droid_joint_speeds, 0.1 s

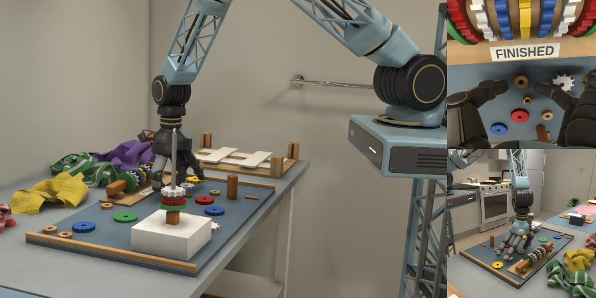R joints -20 50 -39 112 52 37 62, 657 -109 812, -1 0 -100, -43 -90 1, 46, tips 0 -36 159, 30 125 157, 0 33 161, -30 125 157. Torso joints 508. Camera 495 1294 1243, 1 -98 -22, -100 -2 4

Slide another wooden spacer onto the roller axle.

[0.02, 0.03, 0.03, -0.01, 0.02, -0.02, -0.02, 0.73, 0.000, 0.000, 0.000, 0.000, 0.000, 0.000, 0.000, -0.019, 0.004, 0.000, 0.000, 0.000, 0.000]
